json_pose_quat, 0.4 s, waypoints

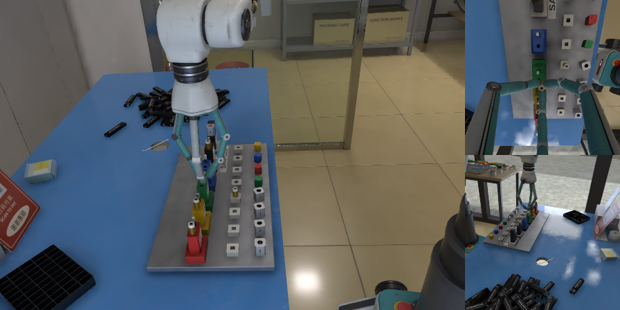R 541 -4 104, 0 0 -100, -93 36 0, 8, tips 0 -12 199, 8 4 199, -9 5 199. Base. Camera 338 584 538, 20 -82 -54, -98 -20 -6
{"arm": {"position": [0.541, -0.004, 0.104], "rotation": [0.000, 0.566, -0.824, -0.001], "gripper": 0.008, "thumb": [0.000, -0.012, 0.199], "index": [0.008, 0.004, 0.199], "middle": [-0.009, 0.005, 0.199]}, "base": [0.000, 0.000, 0.000]}

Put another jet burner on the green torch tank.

{"arm": {"position": [0.550, -0.005, 0.104], "rotation": [-0.001, 0.568, -0.823, 0.001], "gripper": 0.000, "thumb": [0.000, -0.008, 0.197], "index": [0.002, 0.001, 0.197], "middle": [-0.003, 0.002, 0.197]}}
